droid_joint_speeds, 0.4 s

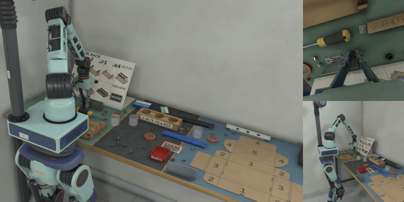R joints -41 46 -23 109 33 28 -5, 479 176 23, 6 0 -100, -1 100 0, 17. Torso joints 425. Base. Camera -980 -825 962, 83 32 -45, 40 -91 9

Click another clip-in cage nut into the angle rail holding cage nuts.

[0.01, 0.02, -0.05, -0.14, -0.07, 0.28, 0.05, 0.87, 0.000, 0.000, 0.000, 0.000]
